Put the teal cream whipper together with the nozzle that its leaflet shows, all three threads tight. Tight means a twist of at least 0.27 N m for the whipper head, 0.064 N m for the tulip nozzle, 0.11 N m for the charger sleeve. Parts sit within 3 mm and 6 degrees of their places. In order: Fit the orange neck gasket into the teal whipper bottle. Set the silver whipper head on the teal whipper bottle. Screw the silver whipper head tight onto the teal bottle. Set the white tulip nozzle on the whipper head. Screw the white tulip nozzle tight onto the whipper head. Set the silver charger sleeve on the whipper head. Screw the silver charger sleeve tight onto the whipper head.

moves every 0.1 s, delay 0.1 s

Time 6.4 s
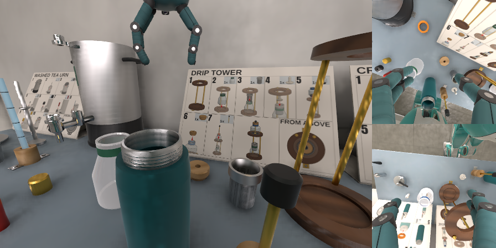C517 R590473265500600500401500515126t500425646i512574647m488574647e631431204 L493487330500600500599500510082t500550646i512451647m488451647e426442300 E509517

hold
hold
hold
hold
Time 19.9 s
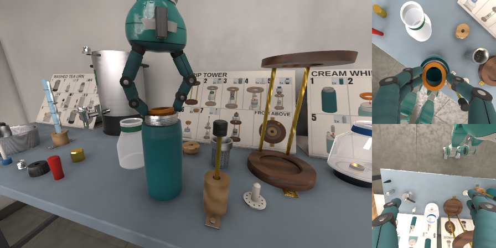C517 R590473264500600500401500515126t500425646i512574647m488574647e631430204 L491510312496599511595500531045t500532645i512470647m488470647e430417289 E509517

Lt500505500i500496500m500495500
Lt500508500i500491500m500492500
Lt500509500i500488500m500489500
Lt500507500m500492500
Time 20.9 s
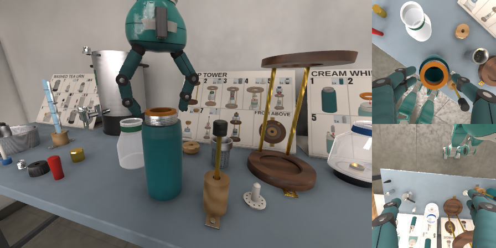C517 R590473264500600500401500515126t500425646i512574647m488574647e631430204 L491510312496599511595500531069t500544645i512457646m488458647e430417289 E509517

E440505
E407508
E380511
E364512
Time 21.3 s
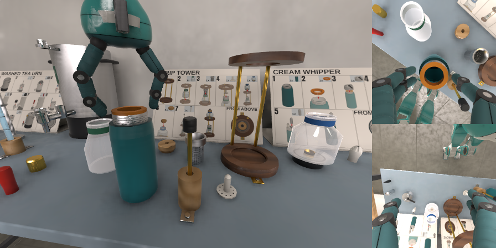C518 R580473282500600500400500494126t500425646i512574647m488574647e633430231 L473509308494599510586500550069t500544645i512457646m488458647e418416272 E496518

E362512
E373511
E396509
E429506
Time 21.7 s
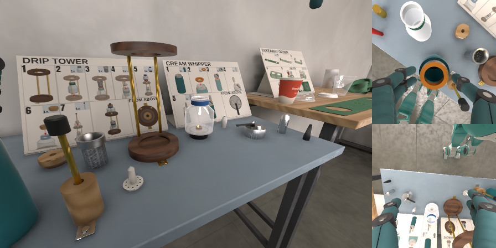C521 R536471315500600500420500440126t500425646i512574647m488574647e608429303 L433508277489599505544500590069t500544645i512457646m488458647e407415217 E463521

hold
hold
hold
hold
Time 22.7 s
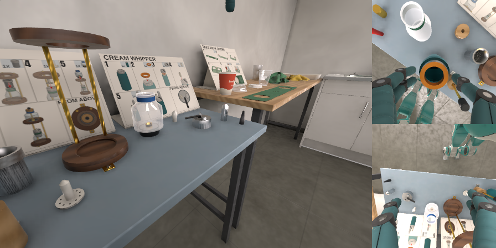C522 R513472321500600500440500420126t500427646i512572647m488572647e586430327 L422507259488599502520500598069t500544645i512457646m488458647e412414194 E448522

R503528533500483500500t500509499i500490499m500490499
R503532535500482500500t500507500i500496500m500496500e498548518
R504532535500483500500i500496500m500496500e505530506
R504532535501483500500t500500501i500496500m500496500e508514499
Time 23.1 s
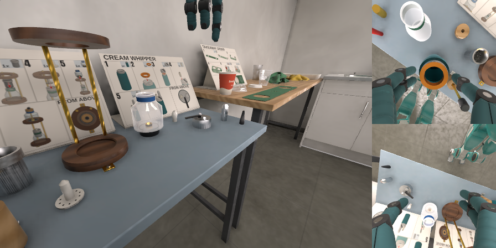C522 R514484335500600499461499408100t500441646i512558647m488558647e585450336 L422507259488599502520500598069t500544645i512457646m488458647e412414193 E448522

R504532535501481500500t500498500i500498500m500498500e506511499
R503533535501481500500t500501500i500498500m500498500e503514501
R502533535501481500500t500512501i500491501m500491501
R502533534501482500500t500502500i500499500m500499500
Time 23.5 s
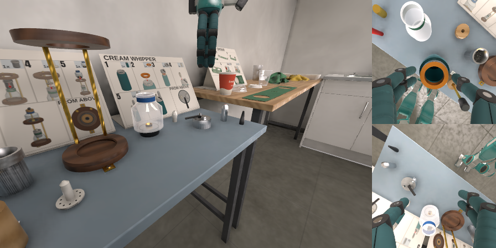C522 R516499350500600499488499401097t500441646i512555647m488555647e588457337 L422508259488599502520500598069t500544645i512457646m488458647e412414194 E448522

R502532534501483501500t500499499i500502500m500502500
R502533534501483501500
R502532534501484501500
R502531531501487500500
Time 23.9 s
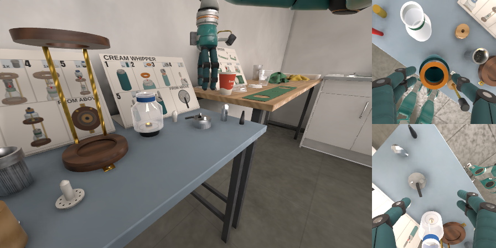C522 R518514365500600499515499401094t500444646i512554647m488554647e586464338 L422507259488599502520500598069t500544645i512457646m488458647e412414194 E448522

R502529527501489500500
R501525520501491501500
R501521513500493500500
R500516508501495500500
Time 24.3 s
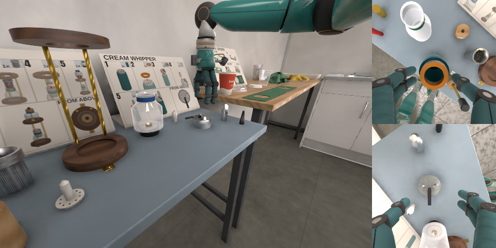C522 R519526377500600499532500405095t500443645i512555647m488555647e583472340 L422507259488599502520500598069t500544645i512457646m488458647e412414194 E448522

R500512504501497500500
R501506502500498500500
R500502500
hold
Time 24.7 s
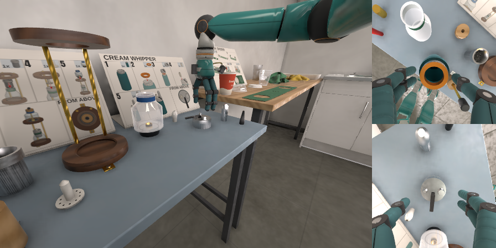C522 R519532380500600500538499407095t500443645i512555647m488555647e582475340 L422507259488599502520500598069t500544645i512457646m488458647e412414194 E448522

hold
R500505500
R501512501
R501519501501500500500
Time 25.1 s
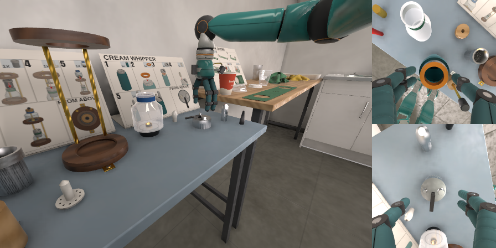C522 R519533380500600500538500407095t500443645i512555647m488555647e582476340 L422507259488599502520500598069t500544645i512457646m488458647e412414194 E448522

R501523501
R501524500
R501522501
R500516501
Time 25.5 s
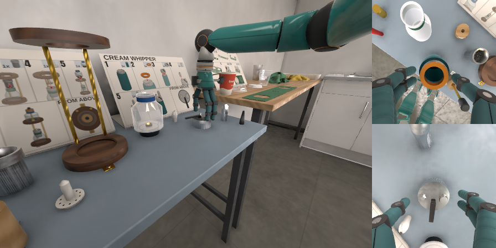C522 R520542380500600500538500407095t500443645i512555647m488555647e582480339 L422507259488599502520500598069t500544645i512457646m488458647e412414194 E448522

R500510500
R500504500
hold
hold
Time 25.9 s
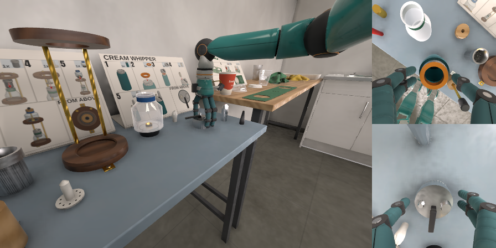C522 R520547380500600500538500407095t500443645i512555647m488555647e582483339 L422507259488599502520500598069t500544645i512457646m488458647e412414194 E448522

R500501499t500510500i500493500m500493500
Rt500513500i500489500m500489500
R500501500i500489500m500489500
Rt500506500i500489500m500489500
Rt500503500i500489500m500489500
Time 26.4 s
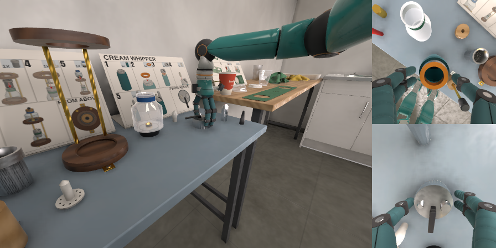C522 R520548380500600501538500408075t500454645i512546647m488546647e582483339 L422507259488599502520500598069t500544645i512457646m488458647e412414194 E448522

Rt500495500i500500499m500500499
Rt500505500i500495499m500495499
Rt500517498i500489498m500489498
Rt500522497i500484498m500484498
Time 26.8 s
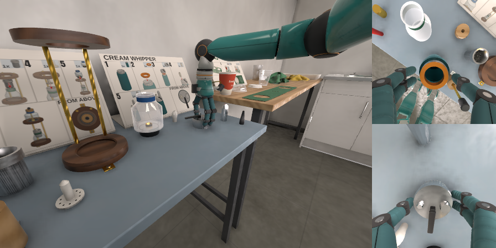C522 R520548380500600501538500408071t500453646i512541646m488541647e582483339 L422507259488599502520500598069t500544645i512457646m488458647e412414194 E448522

Rt500522497i500480497m500479497
Rt500526495i500477496m500476496
hold
Rt500527495 E502500
E519498
E548494
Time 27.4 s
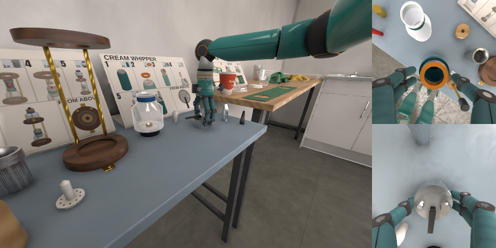C522 R521548380500600500537500407065t500456645i512538646m488539646e583483339 L422507259488599502521500598069t500544645i512457646m488458647e412414194 E449522

E582490
E608486
E618485
E610486
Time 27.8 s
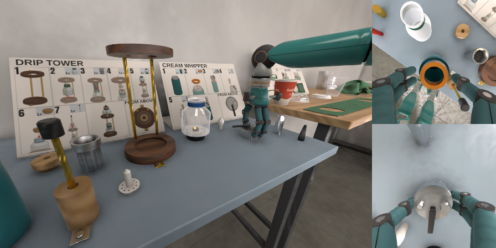C519 R574549364500600500503500400065t500456645i512538646m488539646e617484304 L439509285490599506554500584069t500544645i512457646m488458647e407415228 E469520

E584489
E549494
hold
hold
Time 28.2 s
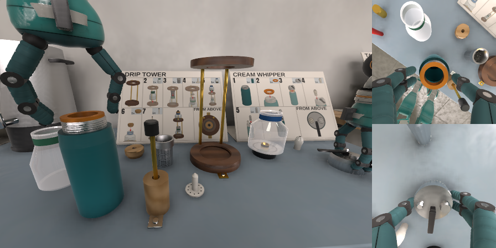C517 R616550332500600500468500405065t500456645i512538646m488539646e637485260 L463510303493599509579500561069t500544645i512457646m488458647e413417261 E489517

hold
hold
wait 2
R496490498 L500494500501499498500t500506500i500494500m500494500
R490479495 L500487501503498495500t500514500i500486500m500486500
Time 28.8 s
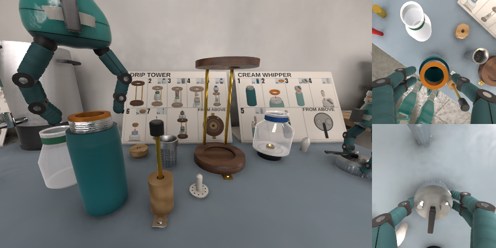C517 R618550330500600500467500406065t500456645i512538646m488539646e637485258 L464509304493599509580500560069t500544645i512457646m488457647e414417262 E490517

R479470491500499500500 L498479501506498490500t500518500i500480500m500479500
R468468487500497500500 L495474500509499485500t500514500i500484500
R462469484500496500500 L490475498511501481500t500511500e456505462
R459473483500497500500 L487478497512502480500
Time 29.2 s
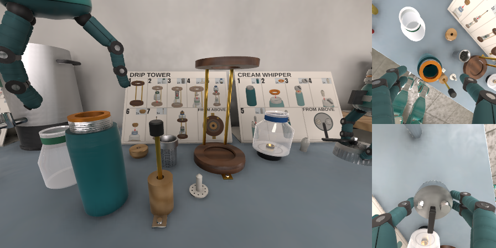C517 R607537325500600501470501405065t500456645i512538646m488539646e638480258 L463500305511597520577479560107t500562646i512438647m488437647e403416254 E490517

R458476483499497500500 L485480496513503480500
R457478483499496500500 L483482496513504480500t500500499
R456479483500496500500 L482482495512502479500t500499500
R456480482500496500500e490494519 L481482494509499478500
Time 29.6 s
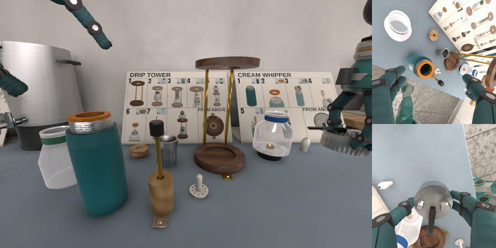C517 R587526318501600501475501403065t500456645i512538646m488539646e637478262 L457491303540584537568445550113t500566645i512436647m488436647e383425234 E490517

R456481482499496500500e488488523 L480484493506496478500
R456481483499496500500e485491526 L481486493502493478500
R455482484499496501500e481492529 L483491494497490479500
R455481485500496501500e478487530 L486494495493488480500
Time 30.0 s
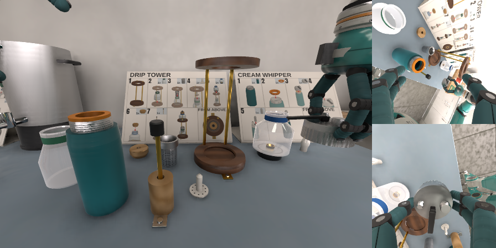C517 R567518310501600501481501402065t500456645i512538646m488539646e631475272 L450483300562563547541424550112t500565646i512436647m488436647e372438214 E490517

R455483485500496500500e474485532 L489499496490488481500
R454482486500496500500e470484533 L490500497488488483500
R453483486499495501500e465486533 L491502497486488484500
R453484488500495501500e463486531 L493504497485488485500
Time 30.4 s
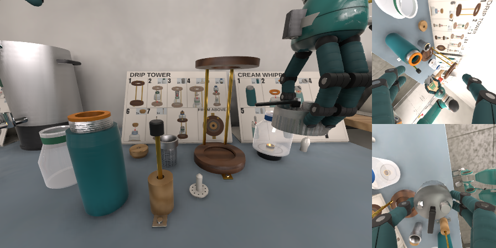C517 R547510304501600501487501401065t500456645i512538646m488539646e619468286 L445482299569553550509426567112t500565646i512436647m488436647e370443205 E490517

R452486490500495500500e458483530 L494508498485488485500
R451488492500495500500e454485528 L495511498486489485500
R450489495500495501500e453483523 L496515497486489484500
R450489497500495501500e451484519 L498519497487490483500
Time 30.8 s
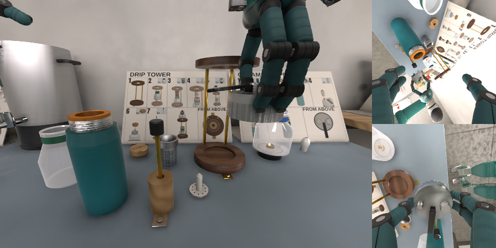C517 R525504299501600500495500400065t500456645i512538646m488539646e600461300 L443486298572548551480444581112t500565646i512436647m488436647e369446202 E490517

R450488499500495500500e449490516 L500524497488492483500
R450489500500495500500e450486511 L501529497490493484500
R449489502500496501500e452480506 L502530498493495485500
R450489503500496501500e452484503 L503531497495497487500
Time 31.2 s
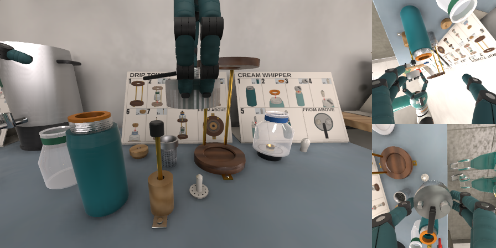C517 R503500299501600500502500400065t500456645i512538646m488539646e578455306 L443497296577537552459467585112t500565646i512436647m488436647e369447202 E490517

R450488503500496501500 L504530498496498489500e498504521
R450488504500496501500 L505529498498499490500e498509523
R450491504500497500500 L505531498499499490500e499512527
R450492504501497501500 L506529499500499490500
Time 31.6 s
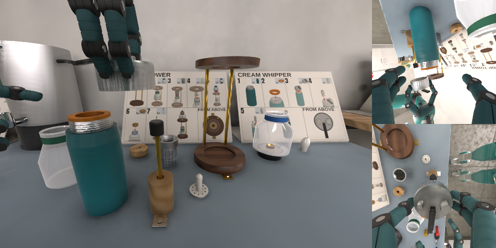C517 R480495301500600499508499400065t500456645i512538646m488539646e556450307 L445510296581526553452479585112t500565646i512436647m488436647e368448212 E490517

R454497504501497501500 L507529499499499490500
R459502504501497501500 L508529499499500489500
R468509503500498501500 L509528500499500488500
R478513503500498501500 L511526501498500487500
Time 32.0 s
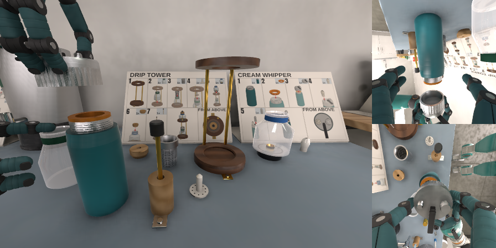C517 R461495302500600500512500401065t500456645i512538646m488539646e535449302 L448522296584513553448489585112t500565646i512436647m488436647e369456225 E490517

R488513502 L512520502498500488500e507526527
R495511501 L511512503499501491500e507518522
R498507500 L506505502499501495500
hold
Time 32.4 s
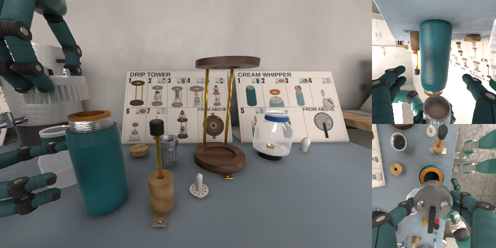C517 R456500303500600500514500401065t500456645i512538646m488539646e529452300 L453529297585500552448499585112t500565646i512436647m488436647e371467237 E490517

L500500500
hold
hold
hold
L505500504t500495500i500505500m500504500
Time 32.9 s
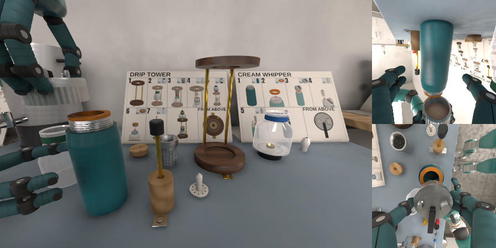C517 R456501303500600500514500401065t500456645i512538646m488539646e529452300 L453529297585500552448500585112t500565646i512436647m488436647e372468238 E490517

L511500508
L518501512i500505500m500504500
L522501515500499500500t500498500i500505500m500504500
L524501516t500498500i500505500m500504500
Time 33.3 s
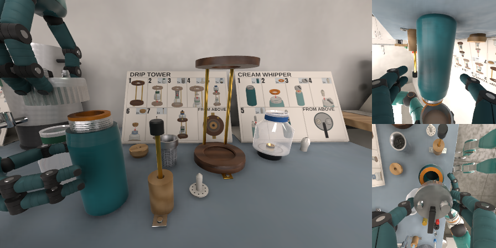C517 R456501303500600500514500401065t500456645i512538646m488539646e529452300 L459529301585500552448500585103t500561646i512441647m488440647e373470241 E490517

L523501515i500505500m500504500e510507518
L522501514t500497500i500505500m500504500e511507518
L522501513t500497500i500505500m500504500e510508515
L517502510t500497500i500505500m500504500e508507512
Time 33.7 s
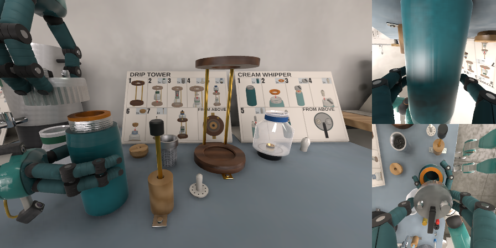C517 R456501303500600500514500401065t500456645i512538646m488539646e529452300 L469530308585500553447500585095t500558646i512447647m488445647e377474249 E490517

L512501507t500497500i500505500m500504500
L506500504t500496500i500505500m500504500
Lt500496500i500505500m500504500
Lt500496500i500505500m500505500
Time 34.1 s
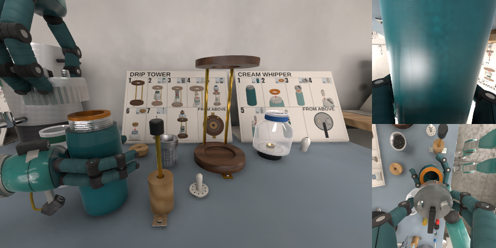C517 R456500303500600500514500401065t500456645i512538646m488539646e529452300 L473530311585500553447500585086t500554646i512453646m488449647e380476252 E490517

Lt500496500i500505500m500505500
Lt500496500i500505500m500505500
Lt500496500i500505500m500505500
Lt500496500i500505500m500505500
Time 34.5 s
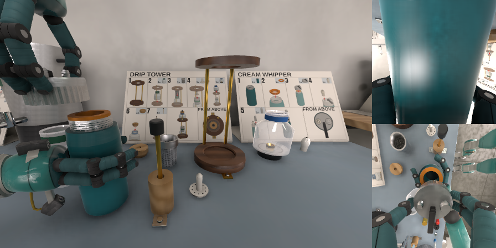C517 R456500303500600500514500401065t500456645i512538646m488539646e529452301 L473530311585500553447500585076t500549646i512458646m488455647e380476252 E490517

Lt500496500i500505500m500505500
Lt500496500i500505500m500505500
Lt500496500i500505500m500505500
Lt500496500i500505500m500505500
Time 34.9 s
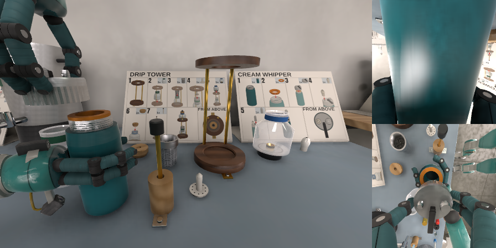C517 R456500303500600500514500401065t500456645i512538646m488539646e529452301 L473530310585500553447500585065t500545646i512464647m488460647e380476252 E490517

Lt500495500i500499500m500505500
Lt500495500i500498500m500505500
Lt500495500i500498500m500505500
Lt500495500m500505500
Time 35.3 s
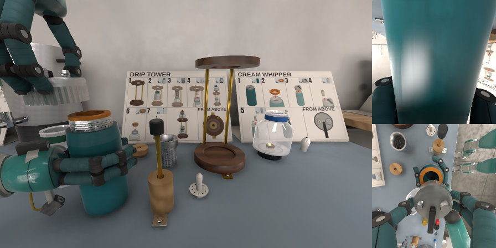C517 R456500303500600500514500401065t500456645i512538646m488539646e529452301 L473530310585500553447500585057t500539646i512465647m488466647e380476252 E490517

Lt500495500m500499500
Lt500495500
Lt500495500
Lt500494500
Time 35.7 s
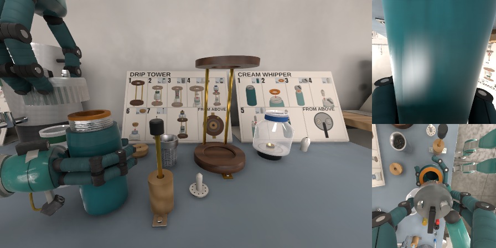C517 R456500303500600500514500401065t500456645i512538646m488539646e529452301 L473530310585500553447500585051t500534646i512465647m488466647e380476252 E490517

R503500501 Lt500492498i500506499m500507499
R507501502 Lt500484495i500513498m500515497
R512502503e512497504 Lt500477492i500520496m500522495
R515503504e515497505 Lm500517496
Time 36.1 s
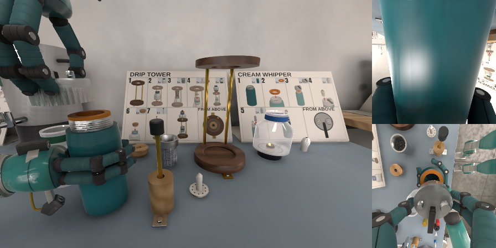C517 R458501304500600500514500401065t500456645i512538646m488539646e531453301 L473530311585500553447500585038t500528644i512471645m488473645e380476252 E490517

R516504504e515501506 Lt500476491i500513497m500514497
R514507504500500499500e513506506 Lt500477492i500508499m500510499
R509506503 Lm500509499
R503505501
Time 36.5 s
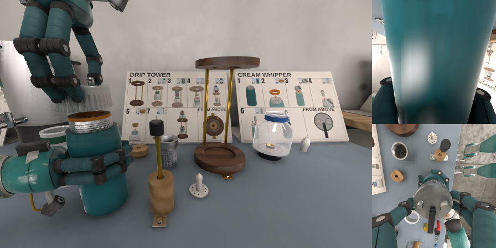C517 R464503305500600500514500401065t500456645i512538646m488539646e537453304 L473530310585500553447500585032t500527644i512478644m488478644e380476252 E490517

R500503500
hold
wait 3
R500501500
R500502500
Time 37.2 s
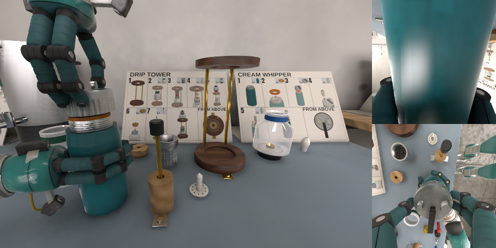C517 R464505305500600500514500401065t500456645i512538646m488539646e538454304 L473530310585500553447500585032t500527644i512478644m488478644e380476252 E490517

R500504499500499500500
R500505499
R500505500
R499505500
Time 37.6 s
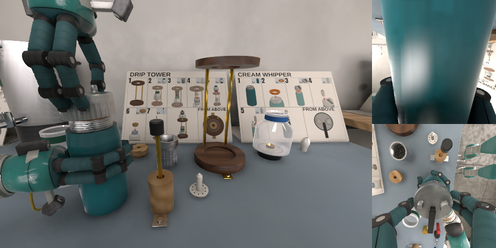C517 R464507305500600500515500401065t500456645i512538646m488539646e538455304 L473530310585500553447500585032t500527644i512478644m488478644e380476252 E490517

R499505500
R500505500
R500505500500500501500
R500504500
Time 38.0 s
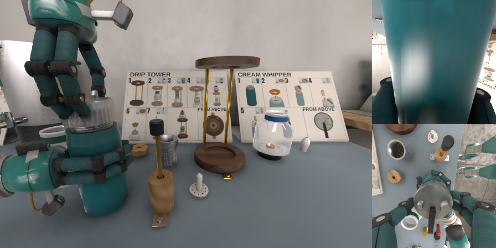C517 R464509305500600500515500401065t500456645i512538646m488539646e538457304 L473530310585500553447500585032t500527644i512478644m488478644e380476252 E490517

R500503500
R500503499
hold
R500500500
hold
